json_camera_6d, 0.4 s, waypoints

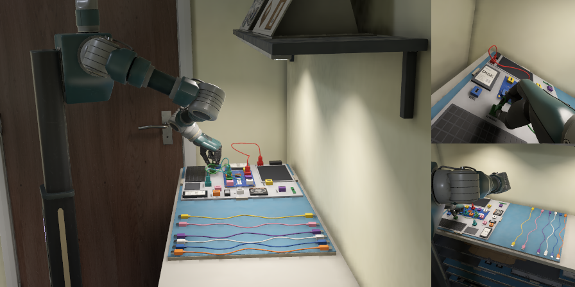R -12 79 2013, 6 91 40, 100 -7 0, 1, tips 15 36 124, 16 60 126, 6 45 63, -10 43 56, -22 42 51. Camera 593, -3 -97 -23
{"arm": {"position": [-0.012, 0.079, 2.013], "rotation": [-0.023, -0.402, 0.915, 0.998, -0.067, -0.005], "gripper": 0.001, "thumb": [0.015, 0.036, 0.124], "index": [0.016, 0.060, 0.126], "middle": [0.006, 0.045, 0.063], "ring": [-0.010, 0.043, 0.056], "little": [-0.022, 0.042, 0.051]}}

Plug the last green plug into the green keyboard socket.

{"arm": {"position": [-0.014, 0.090, 2.014], "rotation": [-0.024, -0.400, 0.916, 0.998, -0.070, -0.004], "gripper": 0.000, "thumb": [0.019, 0.068, 0.108], "index": [0.022, 0.025, 0.107], "middle": [0.006, 0.044, 0.063], "ring": [-0.011, 0.043, 0.056], "little": [-0.021, 0.042, 0.051]}}
